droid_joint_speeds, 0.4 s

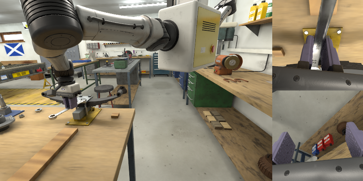R joints 19 125 -22 139 114 -66 31, 275 -415 336, 0 0 -100, 0 -100 0, 94. L joints 59 100 -84 120 82 -66 139, 299 526 134, 1 0 -100, 89 46 1, 18. Torso joints 446. Base. Camera -347 710 383, 70 -65 -30, -69 -72 -4

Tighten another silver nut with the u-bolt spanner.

[0.00, 0.00, 0.00, 0.00, 0.00, 0.00, 0.00, 0.00, -0.01, -0.06, 0.01, 0.01, -0.06, -0.01, 0.08, 1.00, 0.000, 0.000, 0.000, 0.000]
